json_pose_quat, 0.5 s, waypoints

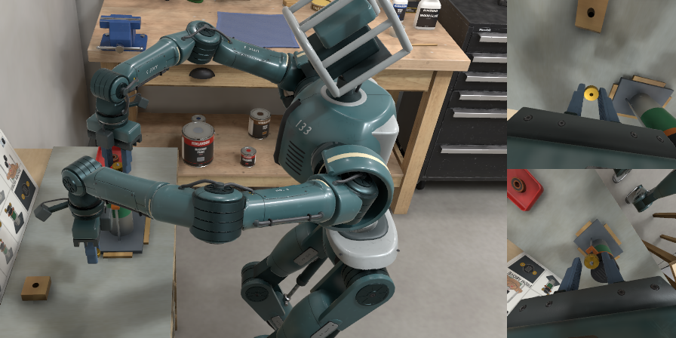R 529 12 185, 0 0 -100, -88 47 0, 38. L 566 203 99, 1 0 -100, 1 -100 0, 25. Base. Camera 356 1043 988, -11 -78 -61, -99 8 7
{"right": {"position": [0.529, 0.012, 0.185], "rotation": [0.002, 0.513, -0.858, 0.000], "gripper": 0.038}, "left": {"position": [0.566, 0.203, 0.099], "rotation": [0.001, 1.000, 0.006, 0.004], "gripper": 0.025}, "base": [0.000, 0.000, 0.000]}

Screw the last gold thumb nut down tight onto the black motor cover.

{"right": {"position": [0.527, -0.001, 0.227], "rotation": [0.002, 0.567, -0.824, 0.000]}, "left": {"position": [0.566, 0.203, 0.101], "rotation": [0.001, 1.000, 0.006, 0.005], "gripper": 0.021}}
